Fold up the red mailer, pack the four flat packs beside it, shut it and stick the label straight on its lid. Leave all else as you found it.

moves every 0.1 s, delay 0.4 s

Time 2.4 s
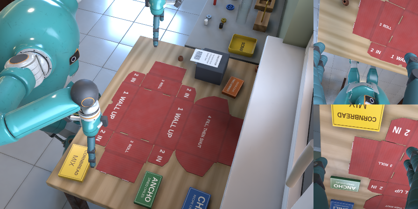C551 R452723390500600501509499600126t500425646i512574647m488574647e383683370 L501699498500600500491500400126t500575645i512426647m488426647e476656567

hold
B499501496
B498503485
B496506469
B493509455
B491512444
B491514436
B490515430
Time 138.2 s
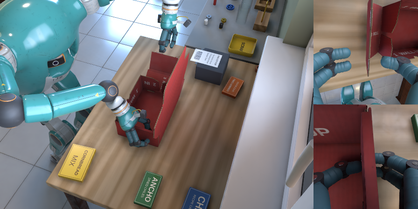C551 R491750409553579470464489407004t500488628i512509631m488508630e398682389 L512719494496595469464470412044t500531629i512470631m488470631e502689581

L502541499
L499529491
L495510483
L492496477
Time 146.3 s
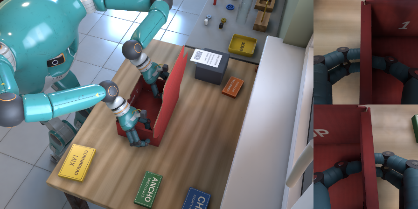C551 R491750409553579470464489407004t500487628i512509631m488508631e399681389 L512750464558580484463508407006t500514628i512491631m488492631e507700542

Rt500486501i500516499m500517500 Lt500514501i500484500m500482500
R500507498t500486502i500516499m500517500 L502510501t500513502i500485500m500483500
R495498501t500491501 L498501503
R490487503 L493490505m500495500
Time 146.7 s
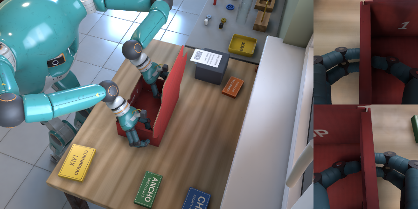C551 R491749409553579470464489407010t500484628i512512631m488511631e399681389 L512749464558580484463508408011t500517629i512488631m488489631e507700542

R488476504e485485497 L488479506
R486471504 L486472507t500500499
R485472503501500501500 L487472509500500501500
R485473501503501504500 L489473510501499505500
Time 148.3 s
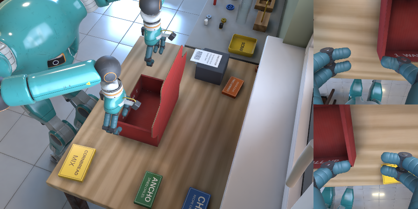C551 R470717406504600498464499407045t500468630i512530630m488530631e394667392 L499717480504600499463501407044t500531629i512470631m488470631e504679552

hold
hold
R499500500 L499500501
R498499501
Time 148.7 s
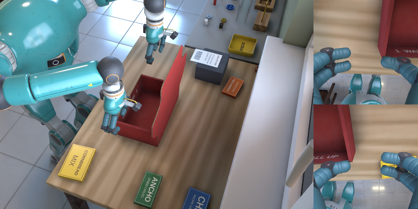C551 R469716406500600500463500407045t500468630i512530630m488530631e395667393 L499717481499600500463500407044t500531629i512470631m488470631e504679553

R498499501 L499500501
hold
hold
hold
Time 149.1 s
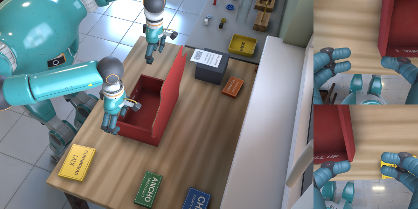C551 R469716406500600500463500407045t500468630i512530630m488530631e395667393 L499717481500600500463500407044t500531629i512470631m488470631e504678552

Lt500501502i500498502m500498502
Lt500509510i500489510m500489510
Lt500522516i500473516m500473516
Lt500535513i500467513m500468513
Lt500533506i500473506m500473506
Lt500521500
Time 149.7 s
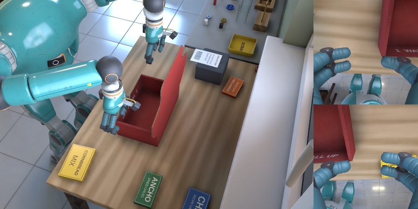C551 R468716406500600500463500407045t500468630i512530630m488530631e395666393 L499717481500600500463500407046t500532631i512469632m488469632e504678553

Lt500509499i500491499m500490499
hold
hold
Rt500499501i500502502m500501501 Li500498500
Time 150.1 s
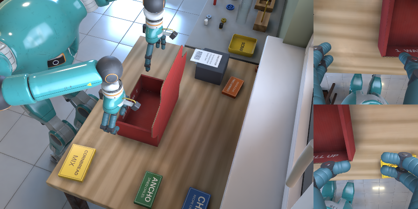C551 R468716406500600500463500407045t500468630i512530630m488530631e395666393 L499717481500600500463500407120t500570646i512433648m488433647e504678553

Rt500490510i500511510m500511510 Li500499500
Rt500474516i500527516m500527516
Rt500467514i500532514m500533514
Rt500472506i500527506m500527506
Rt500481500i500514501
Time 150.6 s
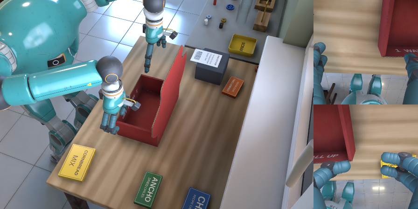C551 R468716406500600500463500407045t500468630i512530631m488530631e395666393 L499717481500600500463500407126t500575646i512426647m488426646e504678553

Ri500509499m500509499
hold
hold
R489504497500485500500t500508500i500492500m500491500 L498496521t500492500i500508500m500509500
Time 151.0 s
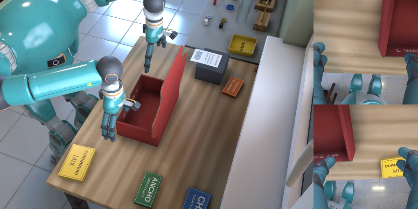C551 R468716406500600500463500407113t500435647i512565648m488565648e395666393 L499717481500600500463500407126t500575646i512426647m488426646e504678553

R478507493499470500500t500508501i500497501m500497501 L495492541t500488500i500512500m500513500
R473508493499464500500t500515504i500488503m500489503 L495492541t500489500i500511500m500512500
R474508493500464501500t500502499i500497499m500497499 L496494528501500500500t500491499i500510499m500511499
R475509491500464501500i500498499m500499499 L499498514t500493500i500511500m500512500
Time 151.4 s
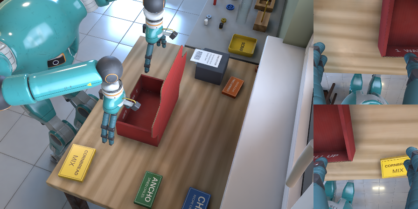C551 R468716406500600500463500407126t500425646i512574647m488574647e395666393 L499717481500600500463500407126t500575646i512426647m488426646e504678553

R474509492500464500500i500500498m500501498e474505491 Lt500494500i500511500m500512500
R474508493500464500500t500500499i500501499e474505492 L500500500t500494500i500512500m500513500
R474508493500464501500t500514503i500489502m500489502e476506493 Lt500493500i500511500m500512500
R474509492500464501500t500502500i500499500m500498500 Lt500493500i500511500m500512500
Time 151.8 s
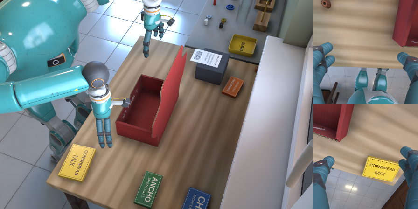C551 R458719403500600500512500401109t500438648i512563649m488564649e385670387 L497713497500600500463500407104t500562646i512440647m488441647e503678567

R475509492500464500500t500508501i500493501m500494501 Lt500492500i500512500m500512500
R476508493500466500500t500494498i500503499m500504499 Lt500491500i500512500m500512500
R478507494500469501500i500503499m500503499 Lt500491500i500511500m500505500
R485505496500478501500 Lt500491500i500505500m500505500
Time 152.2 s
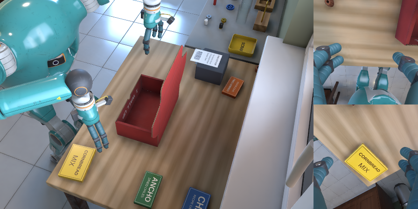C551 R446723400500600500562500422108t500438647i512562647m488563647e373673383 L497713498500600501463500407082t500554646i512454647m488456646e503678568

R492503497500487500500 Lt500489500i500504500
R496501499500494500500 Lt500488500i500503500m500503500
Ri500501500 Lt500493499i500508499m500507499
R500500500 Li500501500m500501500
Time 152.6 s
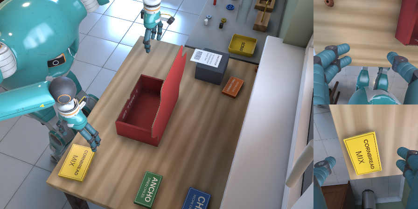C551 R436727397500600500593500462106t500438646i512560647m488562647e363676381 L497713498500600501463501407058t500543646i512468647m488469647e503678568

Lt500498500
R500503498t500503500i500498500m500497500
R497514490t500507501i500495501m500496501 Li500499500
R494526481500499500500t500502500i500498500m500498500
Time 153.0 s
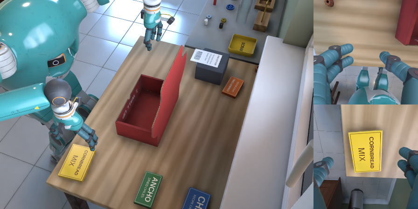C551 R433728396500600500597500474109t500436646i512562647m488563647e360677381 L497713498500600501463501407042t500531646i512473647m488472646e503678568

R494534483t500507501i500495501m500495501
R497534490t500498499i500501499m500500499e497505499
R499527495t500505500i500496500m500496500
R500517498499500500500t500496499i500502499m500502499
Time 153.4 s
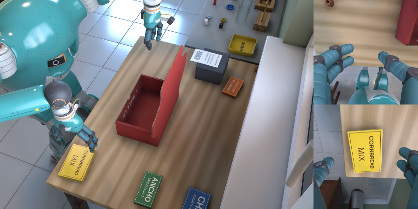C551 R433730395500600500597500474105t500439646i512561647m488561647e359678381 L497713498500600501463501407040t500529646i512472647m488472646e503678568

R499509500
hold
R500500500
Ri500501500
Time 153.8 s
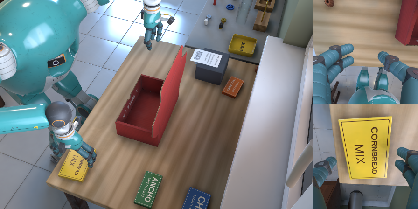C551 R432744389500600500597500475099t500442646i512558647m488558647e357681380 L497713498500600501463501407040t500529646i512472647m488472647e503678568

R500501500
R500503500
R500504500
R500505500
R500506500
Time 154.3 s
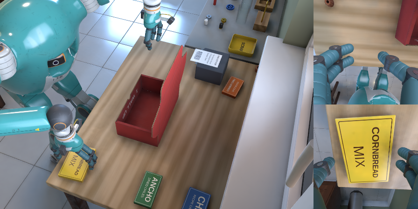C551 R431746389500600500597500475104t500439645i512560646m488560647e357681380 L497713498500600501463501407040t500529646i512472647m488472647e503678568

R500506500
R500506500
R500506500
R500506500
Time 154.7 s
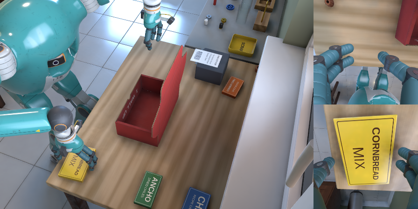C551 R431748389500600500597500475105t500438645i512560646m488560647e357682380 L497713498500600501463501407040t500529646i512472647m488472647e503678568

R500500500m500501500
hold
hold
hold
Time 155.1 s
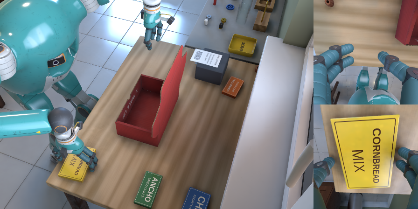C551 R431750389500600500597500475105t500438645i512560646m488560646e357682380 L497713498500600501463501407040t500529646i512472647m488472647e503678568

hold
hold
Rt500509500i500491500m500491500
Rt500513500i500487500m500488500
R500499500i500487500m500488500
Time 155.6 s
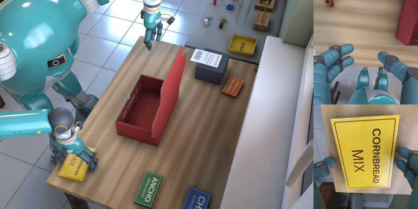C551 R431750389500600500597500475105t500438645i512561646m488561646e357682380 L497713498500600501463501407040t500529646i512472647m488472647e503678568

R500500500t500508500i500494500m500494500
Ri500494500m500495500
Rt500495501i500497501m500498501
Rt500499501i500494500m500494500
Rt500506501i500491500m500492500
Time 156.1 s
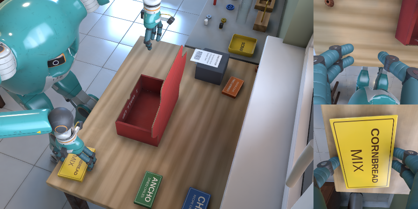C551 R431750389500600500597500475083t500449645i512549646m488550646e357682380 L497713498500600501463501407040t500529646i512472647m488472647e503678568

Rm500492500
Rt500512500i500488500m500488500
Rt500512500
Ri500488499
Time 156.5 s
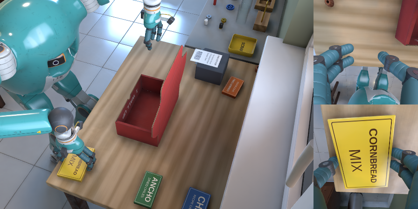C551 R431749389500600500597500475083t500447646i512547646m488547647e357682380 L497713498500600501463501407040t500529646i512472647m488472647e503678568

Rt500513499
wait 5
R500472500
R501444501
R510434505
R521442509501501500500e525482505
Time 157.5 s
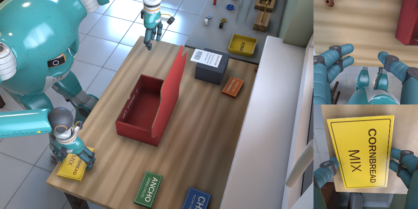C551 R431750389500600500597500475079t500448645i512544646m488545647e357682380 L497713498500600501463501407040t500529646i512472647m488472647e503678568

R539462516501503500500e543483507
R554482522500503500500t500512500
R560495524500503500500
R561499526500503500500
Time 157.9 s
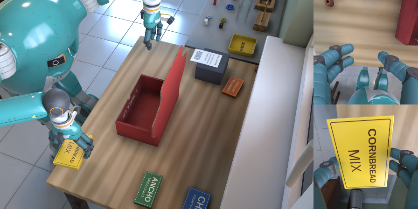C551 R434727390500600500597500475079t500448645i512544646m488544647e359678381 L497713498500600501463501407040t500529646i512472647m488472647e503678568

R559500531500503500500e558496524
R555500537500503499500e554496528
R546500546500503499500i500490499m500491499e548497530
R537501553500503499500e540498530
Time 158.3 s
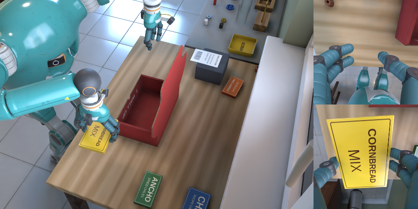C551 R457720400499600500595501470079t500448645i512544646m488544647e381673385 L497713498500600501463501407040t500529646i512472647m488472647e503678568

R531502558e536499531
R527505558e533500532
R522516545e527505526
R516526529t500511501i500491500e519511516
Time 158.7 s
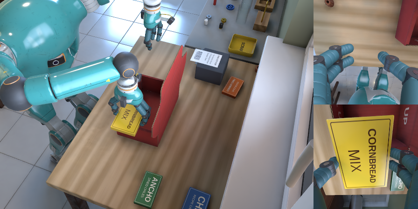C551 R479720417499600500594501466079t500448645i512544646m488544647e406672396 L497714498500600501463501407040t500529646i512472647m488472647e503678568

R509531513e511514505
R504530503m500492500e505515498
R501528500t500512500e502512496
R500529500
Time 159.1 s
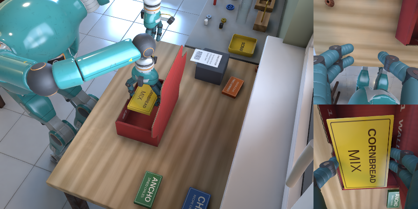C551 R490725439500600500594500465079t500448645i512544646m488544647e420673410 L497713498500600501463501407040t500529646i512472647m488472647e503678568

R500529500t500513500i500490499m500490499
R500528499
R500517500
R500506500
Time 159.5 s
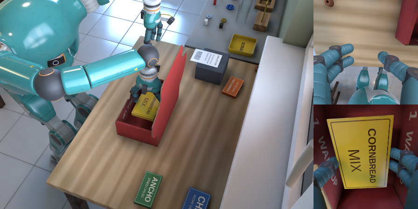C551 R492738441500600500594500465079t500448646i512544647m488544647e424679410 L497713498500600501463501407040t500529646i512472647m488472647e503678568

hold
hold
hold
hold
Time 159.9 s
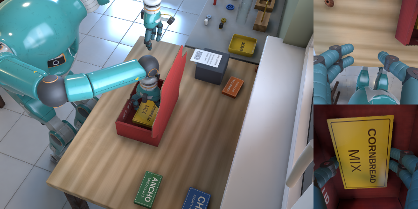C551 R492748441500600500594500465079t500448646i512544646m488544647e424684409 L497713498500600501463501407040t500529646i512472647m488472647e503678568

hold
hold
R500499500
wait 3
R500501500
R500504500
R500505500
R500505501
R500500500
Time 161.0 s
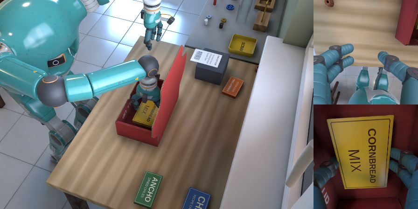C551 R492748441500600500594500465079t500448646i512544646m488544647e424684409 L497713498500600501463501407040t500529646i512472647m488472647e503678568

hold
hold
hold
hold
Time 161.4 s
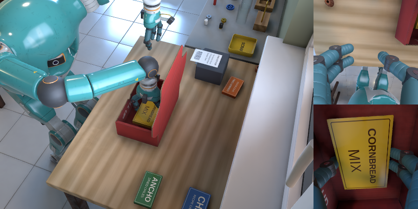C551 R492749441501600500594499465079t500448646i512544646m488544646e424685409 L497713498500600501463501407040t500529646i512472647m488472647e503678568

hold
Rt500507500i500495500m500495500
Rt500501500i500499500m500499500
Rt500499500i500501500m500501500
Rt500498500i500503500m500503500
Rt500497500i500504500m500504500
Rt500495500i500508500m500508500
Rt500497500
Rt500502500i500504500
hold
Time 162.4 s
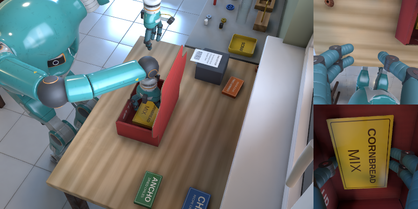C551 R492749441500600500594500465083t500446645i512546646m488546646e424685409 L497713498500600501463501407040t500529646i512472647m488472647e503678568

hold
hold
hold
R500499500
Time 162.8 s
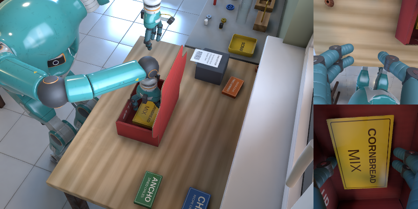C551 R492749441500600500594500465092t500444645i512553647m488553646e424685409 L497713498500600501463501407040t500529646i512472647m488472647e503678568

R500497500
R499489500
R499474501
R497458497
R494445489
R490446474e485475494
R485464454500502501500e477482484
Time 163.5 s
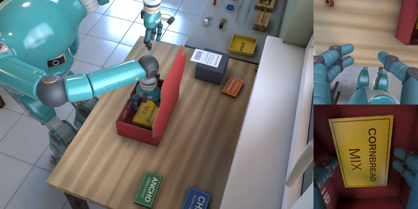C551 R492746441500600500594500465091t500445645i512553647m488553646e424684409 L497713498500600501463501407040t500529646i512472647m488472647e503678568

R481483439500505501500e473495475
R480495433500507500500e472501473
R480503433500509500500e473505475
R480504431499510501500e475507479
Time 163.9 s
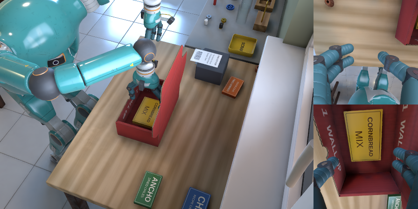C551 R490725436500600500594500465091t500445645i512553647m488553646e420674408 L497713498500600501463501407040t500529646i512472647m488472647e503678568

R480504431499510501500e479505484
R480504432500511501500
R481504437500509500500
R484503447499506500500
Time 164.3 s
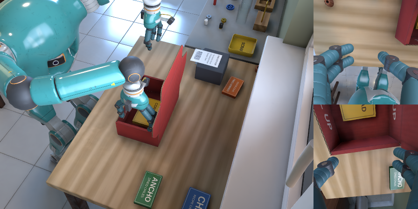C551 R481721408500600501590500456091t500445645i512553647m488553646e408674397 L497713498500600501463501407040t500529646i512472647m488472647e503678568

R488502461499504500500
R494501481
R498500494
R500500499
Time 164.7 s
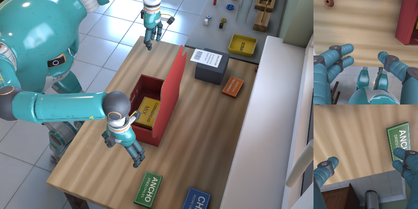C551 R473723379500600501582501443091t500445645i512553647m488553646e400677391 L497713498500600501463501407040t500529646i512472647m488472647e503678568

hold
hold
hold
hold
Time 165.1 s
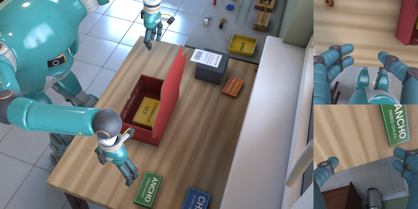C551 R470723368500600500580500440091t500445645i512553647m488553646e399679390 L497713498500600501463501407040t500529646i512472647m488472647e503678568

B503498503
B511493511
B524486523
B536479535
B545473543
B549471547
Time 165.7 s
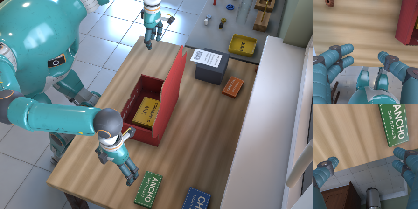C551 R471723368500600500581500441091t500445645i512553647m488553646e400679390 L497713498500600501464500407040t500529646i512472647m488472647e503678568

B548472546
B543476541
B534481533
B522487522
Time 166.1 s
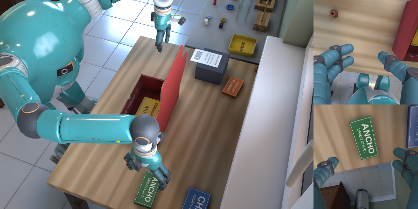C551 R496723362500600500587500450091t500445645i512553647m488553646e420679378 L508713494500600501474501403040t500529646i512472647m488472647e505678566

hold
hold
hold
hold
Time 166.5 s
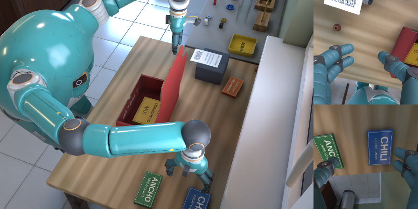C551 R524724360500600500592501460091t500445645i512553647m488553646e448679366 L520714492499600501486501401040t500529646i512472647m488472647e509678562

hold
hold
hold
hold
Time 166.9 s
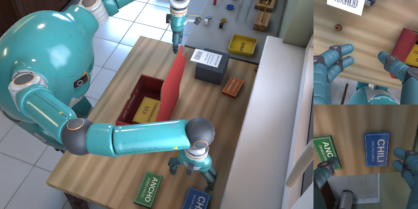C551 R524723361500600500592500461091t500445645i512553647m488553646e451678365 L520713493500600501486500401040t500529646i512472647m488472647e509678562

hold
R504515491
R507531482
R507539480
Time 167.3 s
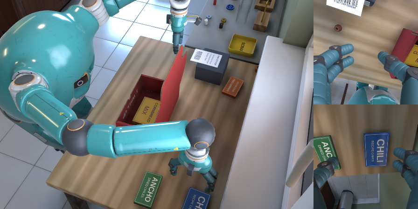C551 R524723360500600500592500461091t500445645i512553647m488553646e451679365 L520713493500600501486501401040t500529646i512472647m488472647e509678562

R506537483
R504533489
R502528494
R501518498
